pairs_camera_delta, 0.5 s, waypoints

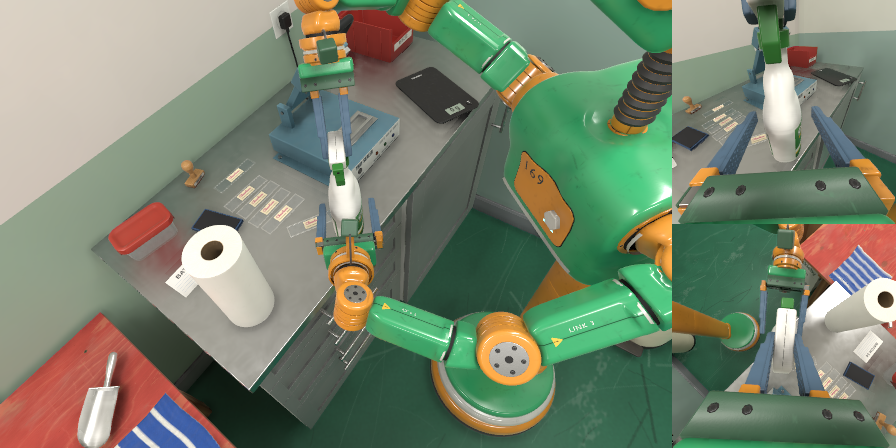R 1 -123 647, 13 90 42, -99 11 6, 26. L 21 -30 724, -1 -64 77, 99 -11 -8, 80. Camera 746, -12 -58 -81

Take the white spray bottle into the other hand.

R: position x=+0 y=-2 z=-2 rotation rx=+0.0 ry=-0.2 rz=+0.1 grip=-26 | L: position x=-4 y=-25 z=+39 rotation rx=-0.7 ry=-0.2 rz=-0.1
